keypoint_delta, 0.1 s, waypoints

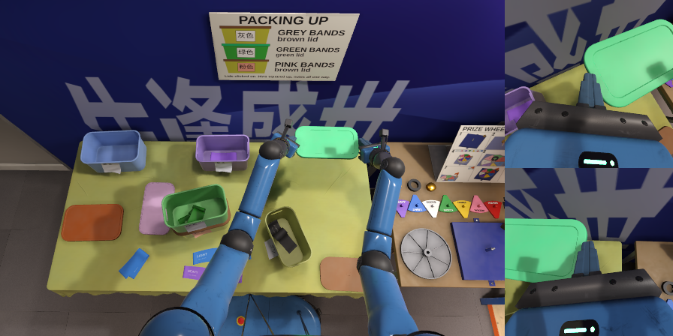R 418 1152 578, -15 65 74, 98 -1 21, 0. L 155 1155 589, 41 72 56, 80 0 -60, 0. Base. Camera 2247, 0 93 38, 100 0 0

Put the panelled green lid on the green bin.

R497501500494501500503501501 L503500500502498500502498500 B496504500
